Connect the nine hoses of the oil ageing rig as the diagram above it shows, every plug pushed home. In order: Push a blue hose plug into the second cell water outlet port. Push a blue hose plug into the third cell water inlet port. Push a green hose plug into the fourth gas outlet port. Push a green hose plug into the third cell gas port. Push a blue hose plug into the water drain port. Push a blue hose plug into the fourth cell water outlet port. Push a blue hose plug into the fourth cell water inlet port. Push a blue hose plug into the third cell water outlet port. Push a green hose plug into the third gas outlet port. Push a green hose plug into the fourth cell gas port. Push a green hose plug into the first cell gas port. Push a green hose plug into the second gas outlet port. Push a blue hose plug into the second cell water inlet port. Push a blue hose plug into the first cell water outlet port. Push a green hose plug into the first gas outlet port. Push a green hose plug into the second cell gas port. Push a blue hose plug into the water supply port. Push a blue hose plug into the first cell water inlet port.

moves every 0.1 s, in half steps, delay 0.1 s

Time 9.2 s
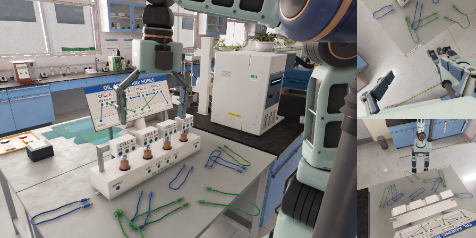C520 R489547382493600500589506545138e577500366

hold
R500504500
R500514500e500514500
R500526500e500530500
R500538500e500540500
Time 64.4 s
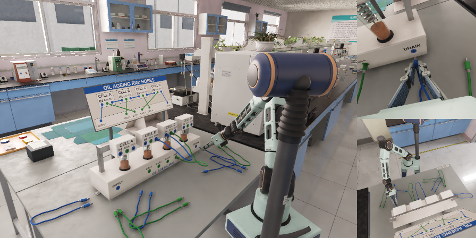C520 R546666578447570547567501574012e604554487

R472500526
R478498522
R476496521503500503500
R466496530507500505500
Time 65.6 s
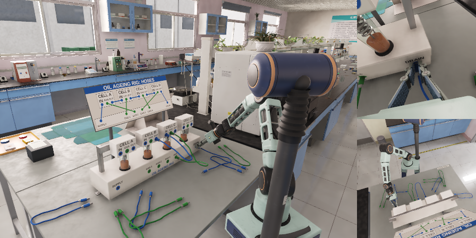C520 R538666585447570547567500574012e599557492

hold
hold
R497502501
R500502500
R501502498
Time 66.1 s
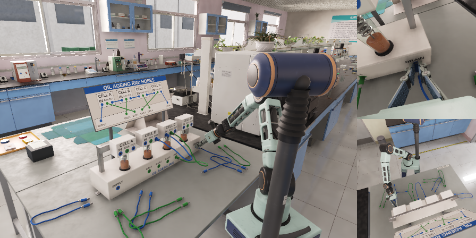C520 R538666585447570548567500574012e599557492

R501500496
R503500497500500500513
hold
R503500497
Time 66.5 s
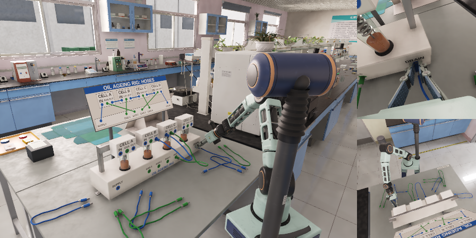C520 R538666585447570548567500574017e600557492

hold
hold
R504502495493500491500
R507506492484500484500
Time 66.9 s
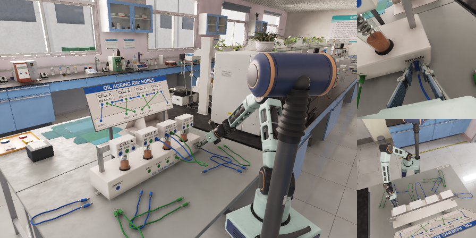C520 R539667584447571547567501574026e600557492

R506508489482500479500
R512510491479500476500
R512506491477502475500
R512506489477502475500
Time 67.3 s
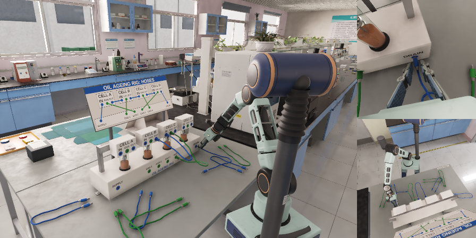C520 R541668582460584536567500574026e585556489

R512508489482502479500
R510508491487502483500
R506504496493500489500
hold
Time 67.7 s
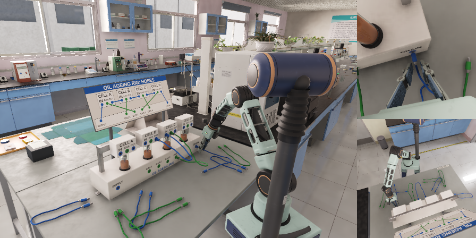C520 R543669580473593525568500573026e574558488

hold
R500500500500500500474
hold
hold
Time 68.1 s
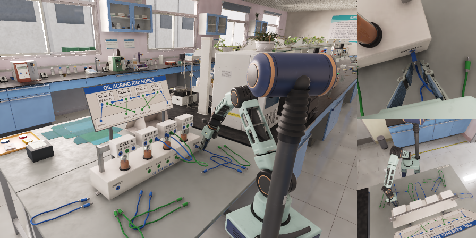C520 R543669580474593525568499574021e573559488

hold
hold
hold
hold
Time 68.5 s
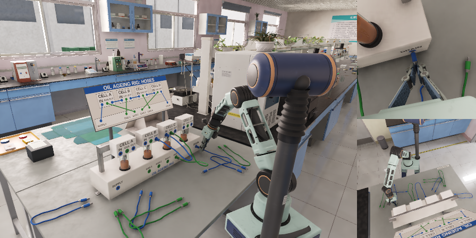C520 R543669580474593525567499574006e573559488

hold
R482500515501500504500
R467498529502500507500
R463492534504500506500
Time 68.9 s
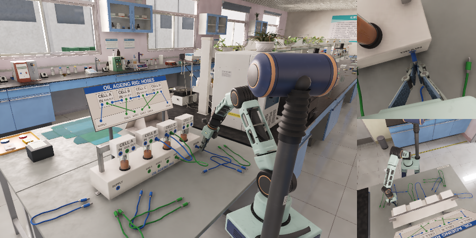C520 R543669581473593524567501574006e573559489

R464488530506500506500
hold
hold
R461492527
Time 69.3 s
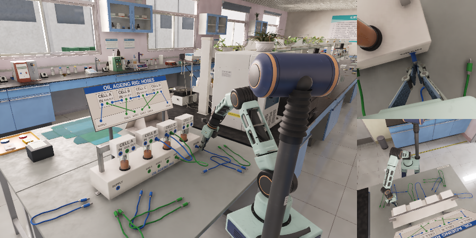C520 R542669581472593523567502574006e573561491

R460498524
R461502527509500505500
R464504530
R465502532
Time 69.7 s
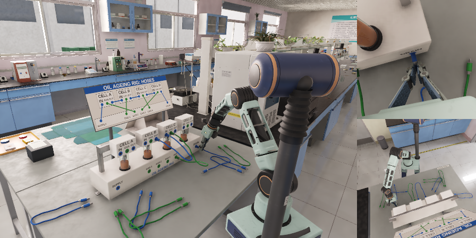C520 R542669581472593524568501574006e573560491

R467498535
R465494532
R462492529
R462494529
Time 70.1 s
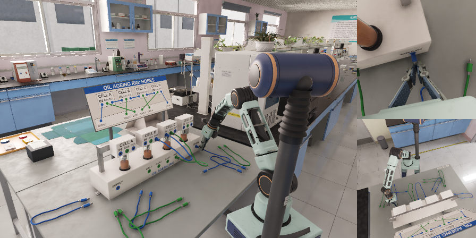C520 R542669581472593523567502574006e573561491

R465498528
R479500518506500502500
R490500509503500499500
R494500506
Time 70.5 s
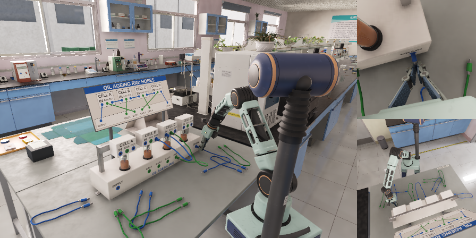C520 R542669581472593524567501574006e573560490

hold
hold
R494500504499500502518
R497500501
R500500500
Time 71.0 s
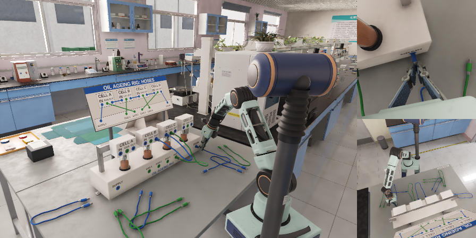C520 R542669581473593523567501574007e573560490

hold
hold
hold
R503476497
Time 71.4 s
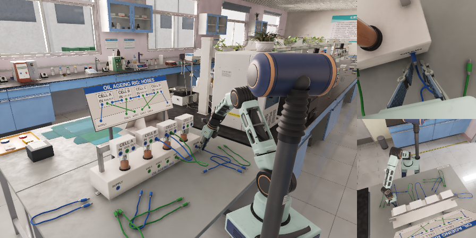C520 R542669581472593523567502574024e573560490

R506450494500498500500
R510432482500488500500
R516430472499474497500
R523440457499458497500
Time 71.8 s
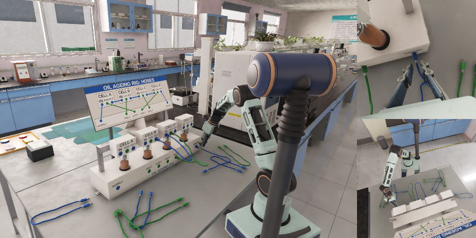C520 R544660580471593523565501576024e575556486

R529458447499444497506
R531482435499438497500e529484483
R531498424499434497500e523486483
R522514419499432497500
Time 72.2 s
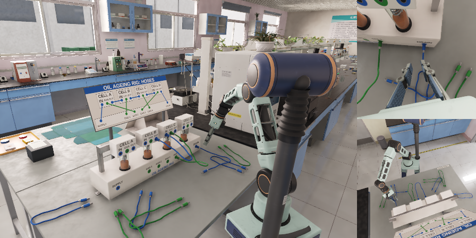C520 R550651568467594511531500595030e583551481

R514524418499430496500
R501530418499430496500
R492532419501432498500
R486532425501438498500
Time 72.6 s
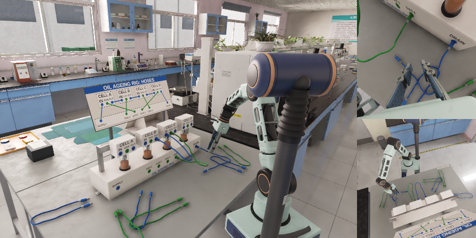C520 R553655550468595494480500598030e586549478

R479528433501448498500
R473526444501462498500
R473526455501478498500
R483526471498490499500
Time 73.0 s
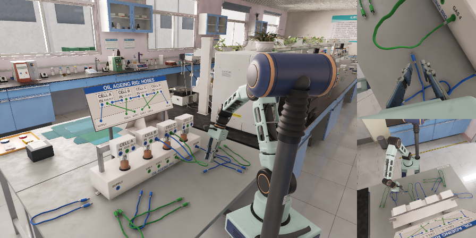C520 R548662536474595483444499583030e585548476

R490522486
R498514495
R499504497
hold
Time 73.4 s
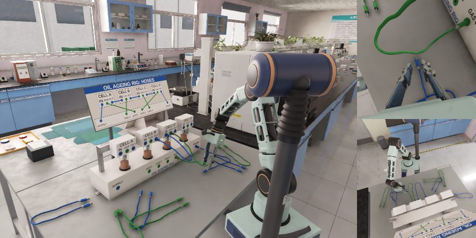C520 R546666531475595481440500580030e584548476

hold
R499518504
R499536504503498499500
R497542501
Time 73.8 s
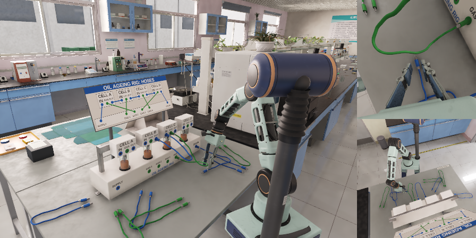C520 R546669532475595482440500580030e584549477

R496536499500498500500
R498528499
R500518500
R501510498
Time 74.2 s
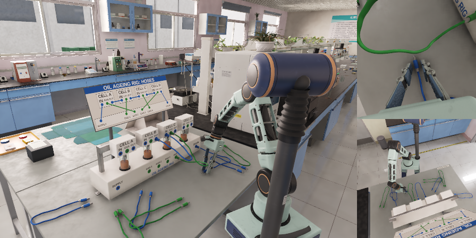C520 R545675532476595481439500580030e583551481

R500510500500500500490
R500510500500500500490
R500510500500500500490
R498510499500500500475
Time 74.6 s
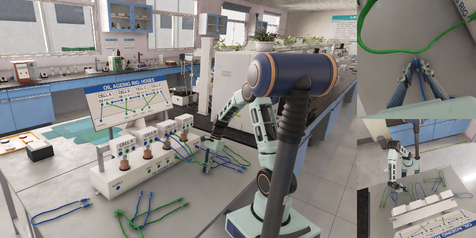C520 R545675531476595481439500580020e583551482

hold
hold
hold
hold
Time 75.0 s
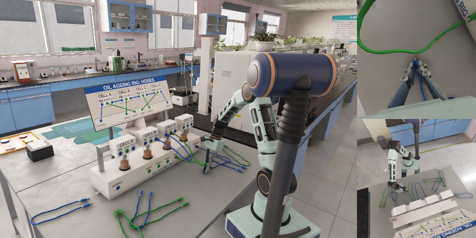C520 R545676531476595481439500580012e583551482

hold
hold
R501484503500502500500
R502460505500506500500
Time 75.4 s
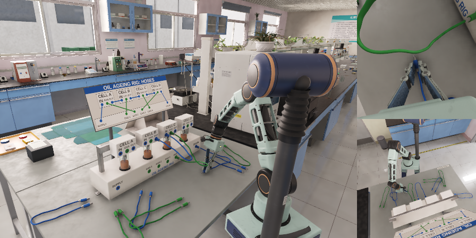C520 R545675531476595481439500580012e583551482

R502434513500520500500
R498424523500536500500
R492424535499548502500
R486426546499558502500
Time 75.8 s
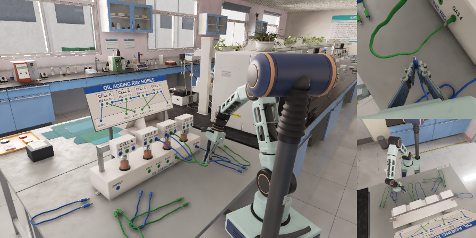C520 R545661535472595487456500590012e585547475

R483430560499566502500
R481436567500568500500
R481442574500568500500
R481446578500568500500
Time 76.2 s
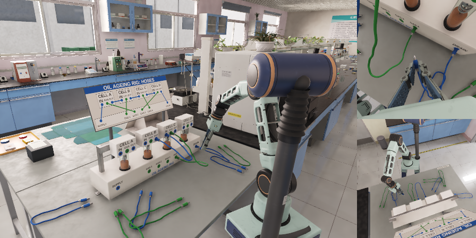C520 R541646549469595501504500600012e584545470

R485448579501568503500
R486448576501566503500
R490446564502558501500e472508507
R493446557502548501500e472508507
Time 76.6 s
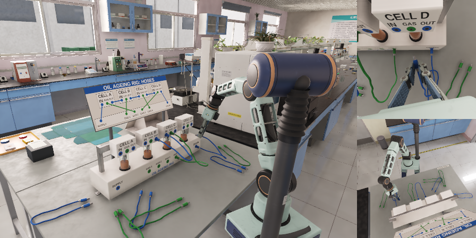C520 R538635565472595516551500586012e580546472

R489454545502532501500
R486468535500518500500
R482484528
R483496519
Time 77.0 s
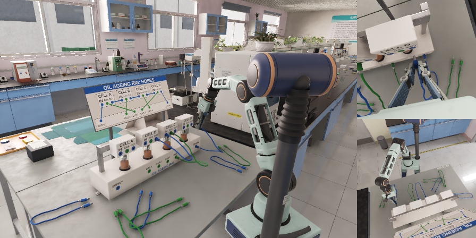C520 R535626574477595522568500574012e575549474

R490502509
hold
hold
hold
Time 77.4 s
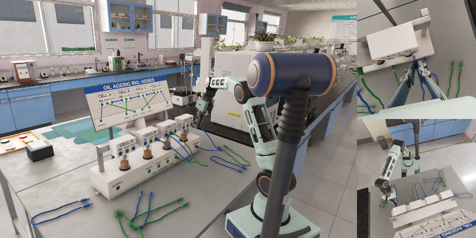C520 R533626576476595522568500574012e574551477

R497498503
R494496506
R490496509
R487498512
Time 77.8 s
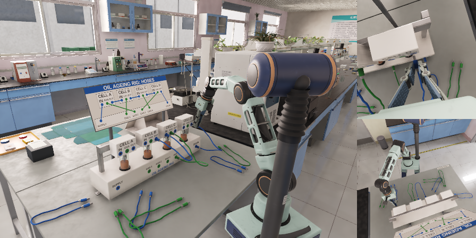C520 R533625577476595522568500574012e573551477

R485502514
R481502517501502503500
R476500519504502506500
R471498522506500506500
